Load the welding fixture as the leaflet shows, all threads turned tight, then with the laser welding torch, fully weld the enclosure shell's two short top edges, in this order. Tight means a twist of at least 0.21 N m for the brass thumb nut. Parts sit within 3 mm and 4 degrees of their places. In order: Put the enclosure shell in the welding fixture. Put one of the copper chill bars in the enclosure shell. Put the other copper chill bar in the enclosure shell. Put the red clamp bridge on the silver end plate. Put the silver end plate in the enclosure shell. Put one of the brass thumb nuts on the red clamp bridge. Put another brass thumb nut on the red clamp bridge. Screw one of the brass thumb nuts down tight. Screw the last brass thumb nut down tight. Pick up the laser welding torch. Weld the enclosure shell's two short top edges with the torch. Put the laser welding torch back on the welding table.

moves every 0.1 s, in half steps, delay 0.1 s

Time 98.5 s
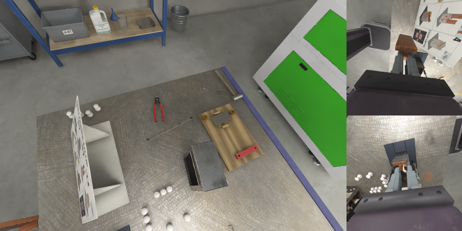C563 R464640165501600501407501464019e429529137 L414611218500600499593501537012e378496201

R461492397 L598494438504500498500
R461496395 L598494438
R461496393 L598494436
R461496393 L598494438
R461496393 L598494438
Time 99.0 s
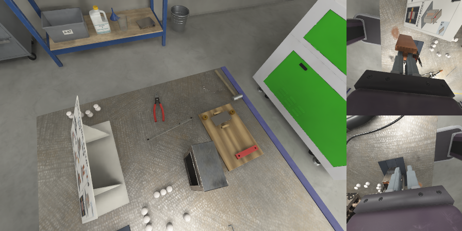C563 R455639139501600501407501463019e429518124 L439612202499600500593501537012e392504193

R459496395 L596494440
R459496395 L588500444502498496500
R461496395 L575508451502498494500
R464496405 L551520463505500490500
R467498420 L526528476505500488500
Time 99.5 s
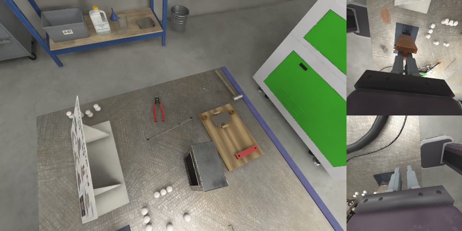C563 R446639112501600501407501464019e429513108 L460615188503600501593497537012e402515185

R476496442 L507526486505500490500
R483498461 L496518496503500492500
R491498481 L496506500
R496498494500500500500
hold
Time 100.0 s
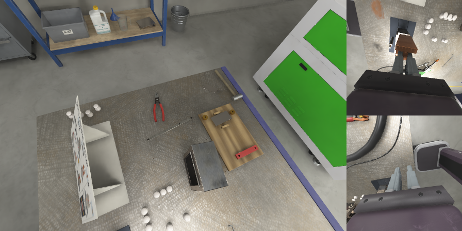C563 R443639103501600500407501463019e429512101 L461620186508600503592491537012e403517184

hold
hold
hold
L496492502502500500500
hold
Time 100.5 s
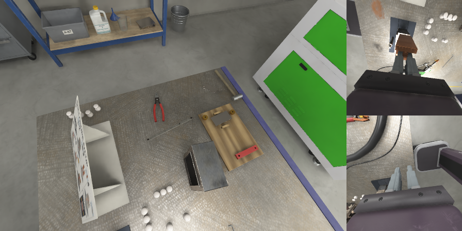C563 R443638103501600500407501463019e429512101 L461620186508600503593491537012e403517184

hold
hold
hold
hold
R496498502 L496494502
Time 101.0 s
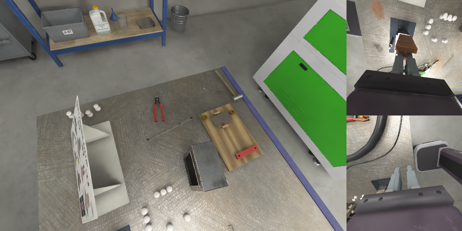C563 R443639103501600500407501463019e429512101 L461620186508600503593491537012e403517184

hold
hold
L496492502
hold
L496494500
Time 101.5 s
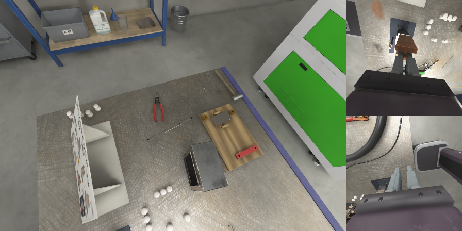C563 R443639103501600500407501463019e429512101 L461620187508600503593491537012e403517184

L498496498
L498500498
L498502496502500498500
L498504494
L498502494
